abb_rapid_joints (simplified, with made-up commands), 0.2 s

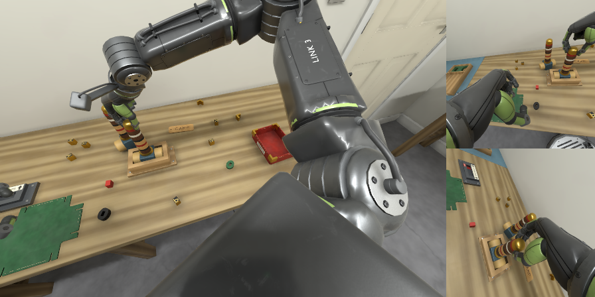R joints 117 33 -114 107 76 -54 62, 515 -74 203, 0 0 -100, 94 33 0, 24, tips 15 27 124, 24 67 125, 6 65 125, -10 42 56, -22 42 51. L joints 92 72 -77 136 75 -66 75, 403 175 236, 0 -39 -92, -100 1 -1, 29, tips 16 -16 107, 16 -77 108, 6 -44 74, -10 -40 66, -21 -39 59. Torso joints 388. Base. Head -41 53. Camera 77 -48 549, 45 -40 -80, -66 -75 0
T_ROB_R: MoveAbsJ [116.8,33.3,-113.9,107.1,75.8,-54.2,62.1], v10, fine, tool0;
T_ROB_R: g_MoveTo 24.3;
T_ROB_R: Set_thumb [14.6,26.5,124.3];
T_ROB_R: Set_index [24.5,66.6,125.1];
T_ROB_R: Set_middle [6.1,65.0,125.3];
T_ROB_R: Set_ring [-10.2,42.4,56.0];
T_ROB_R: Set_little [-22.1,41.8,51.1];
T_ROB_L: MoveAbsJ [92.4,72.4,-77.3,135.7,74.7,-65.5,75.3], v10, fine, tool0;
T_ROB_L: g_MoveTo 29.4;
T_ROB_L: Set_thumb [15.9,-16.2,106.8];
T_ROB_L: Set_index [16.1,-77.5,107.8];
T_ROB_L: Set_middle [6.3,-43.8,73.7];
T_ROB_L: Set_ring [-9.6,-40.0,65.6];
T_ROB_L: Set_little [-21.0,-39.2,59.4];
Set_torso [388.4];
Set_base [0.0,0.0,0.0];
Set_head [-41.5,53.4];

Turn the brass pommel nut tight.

T_ROB_R: MoveAbsJ [118.7,25.5,-115.2,106.2,73.3,-68.7,90.6], v200, fine, tool0;
T_ROB_R: g_MoveTo 9.8;
T_ROB_R: Set_thumb [16.9,39.6,120.9];
T_ROB_R: Set_index [22.5,60.4,123.6];
T_ROB_R: Set_middle [6.1,58.9,123.2];
T_ROB_R: Set_ring [-10.6,42.0,56.4];
T_ROB_R: Set_little [-21.7,42.0,51.2];
T_ROB_L: MoveAbsJ [92.5,72.4,-77.2,135.6,75.0,-65.6,75.2], v10, fine, tool0;
T_ROB_L: g_MoveTo 29.5;
T_ROB_L: Set_thumb [15.1,-16.1,107.4];
T_ROB_L: Set_index [16.2,-78.2,107.7];
T_ROB_L: Set_middle [6.4,-43.8,73.8];
T_ROB_L: Set_ring [-10.4,-39.8,66.2];
T_ROB_L: Set_little [-20.7,-39.1,59.5];
Set_torso [386.8];
Set_base [0.0,0.1,0.0];
